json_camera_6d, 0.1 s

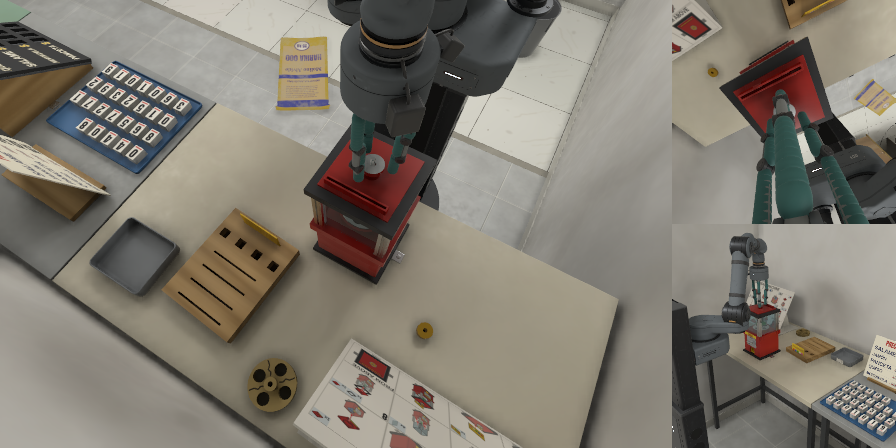R 55 -94 538, 1 42 91, -96 -24 12, 46. Base. Camera 754, -1 -41 -91
{"arm": {"position": [0.055, -0.094, 0.538], "rotation": [-0.264, 0.875, -0.405, -0.965, -0.237, 0.116], "gripper": 0.046}, "base": [0.000, 0.000, 0.000]}

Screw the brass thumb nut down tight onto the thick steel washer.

{"arm": {"position": [0.056, -0.102, 0.517], "rotation": [-0.263, 0.875, -0.406, -0.965, -0.237, 0.116], "gripper": 0.050}, "base": [0.000, 0.000, 0.000]}
